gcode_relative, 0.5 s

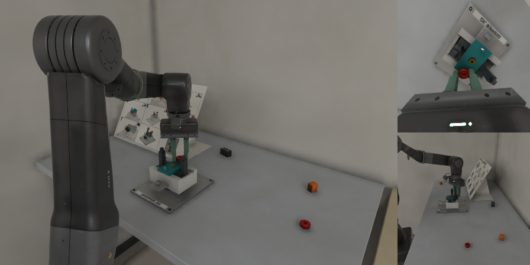R 518 52 896, 1 0 -100, -48 88 0, 25. Base. Camera -154 -327 1284, 84 39 -37, 42 -91 0

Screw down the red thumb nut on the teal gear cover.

G91 G1 X0.3 Y-0.1 Z-0.1 A0.0 B0.0 C-1.2 S39.7
